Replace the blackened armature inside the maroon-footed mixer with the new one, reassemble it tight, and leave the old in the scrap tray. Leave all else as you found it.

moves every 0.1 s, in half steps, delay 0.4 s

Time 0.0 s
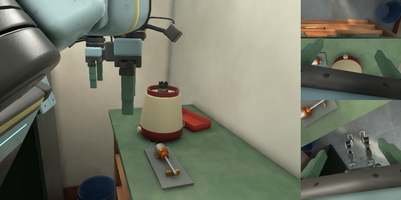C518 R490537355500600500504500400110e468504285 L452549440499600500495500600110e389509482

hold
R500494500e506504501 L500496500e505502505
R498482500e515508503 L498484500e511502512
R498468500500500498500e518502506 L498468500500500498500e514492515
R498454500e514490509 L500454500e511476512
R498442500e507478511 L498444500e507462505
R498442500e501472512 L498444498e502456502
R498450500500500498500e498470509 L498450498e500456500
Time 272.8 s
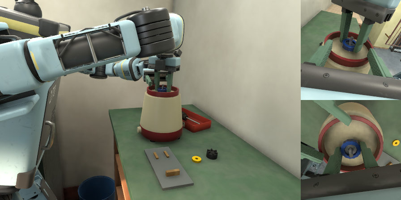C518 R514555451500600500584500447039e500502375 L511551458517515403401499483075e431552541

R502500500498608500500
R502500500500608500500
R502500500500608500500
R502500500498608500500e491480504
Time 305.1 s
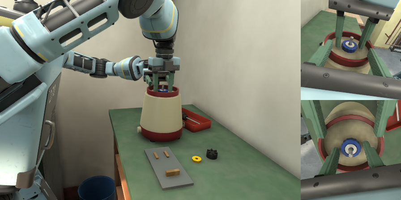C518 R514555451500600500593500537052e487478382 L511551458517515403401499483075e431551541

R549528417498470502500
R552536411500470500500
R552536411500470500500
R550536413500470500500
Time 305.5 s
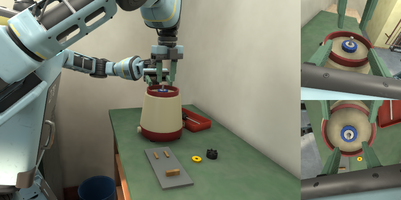C518 R517545445501600500588499548046e486475377 L511551458517515403401499483075e431551541

R551536415500470500500
R549538415500470500500e523538427
R545544424498470500500
R537556434498470500500
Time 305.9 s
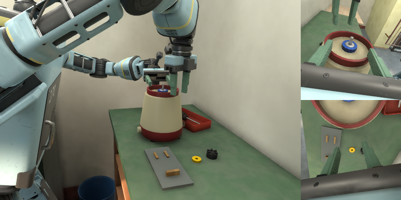C518 R528552426500600500575500566046e493478362 L511551458517515403401499483075e431551542

R530564452500470500500
R520580469500470500500
R511592483500470500500e522562487
R505600495500470500500e521568493
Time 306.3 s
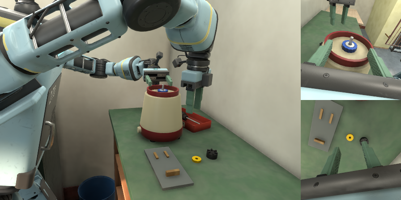C518 R537561409500600500558500581046e497486347 L511551458517515403401499483075e431551542

R502590500500474500500e517558502
R500566502500482500500
R502536502500490500500
R502516502
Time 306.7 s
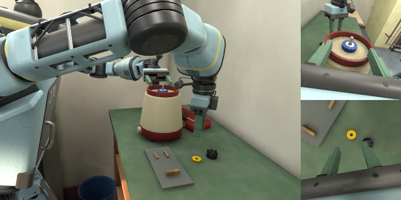C518 R541579402500600500538500592046e501496342 L511551458517515403401499483075e431551542

hold
hold
R500514502
R502530502
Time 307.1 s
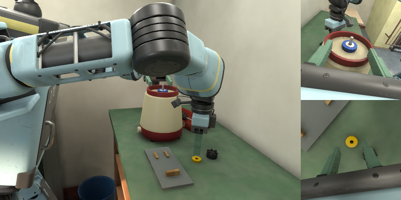C518 R541591402499600500527500596046e504505343 L511551458517515403401499483075e431551542

R502540500
R502538502
R502532502
R502524500
R502512500
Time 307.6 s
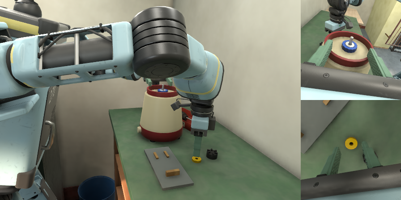C518 R541594403500600500527500596046e504507344 L511551458517515403401499483075e431551542

hold
hold
R500502500500498500460
R500502500500498500460
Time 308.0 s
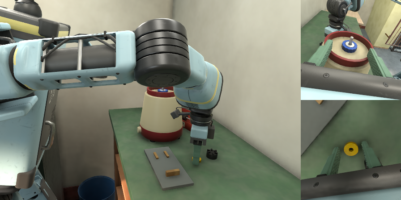C518 R541600403499600500527500596046e505511345 L511551458517515403401499483075e431551542

R502500500500500500463
hold
hold
hold
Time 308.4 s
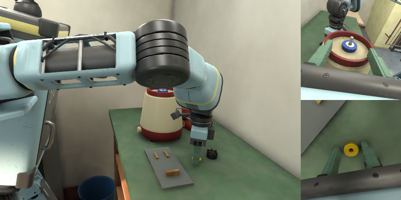C518 R541601403500600500527500596037e505511345 L511551458517515403401499483075e431551542

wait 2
R500482502
R500458502
R502428502500496500500
R502408500500494500500
R502394500500490500500
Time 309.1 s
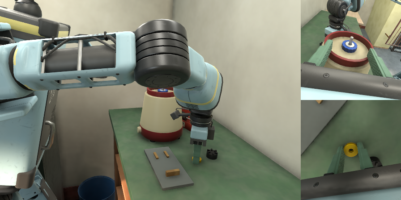C518 R541601403500600500527500596028e505511345 L511551458517515403401499483075e431551542

R500392502500488500500e484444491
R497396507498488500500
R493402514498490502500
R485414526500490502500
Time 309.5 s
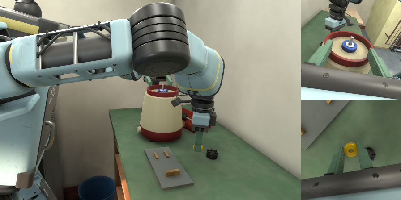C518 R541587403500600500524500597028e503504342 L511551458517515403401499483075e431551542

R478426540500488500500
R467444556500488500500
R456456571500488500500
R449468583500488500500
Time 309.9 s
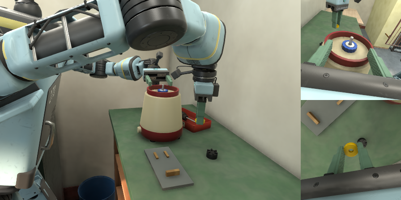C518 R540564404500600500516500599028e500493341 L511551458517515403401499483075e431551542

R444474590500488500500e489476568
R443480593500488502500
R443478593500490500500
R445480592500490500500
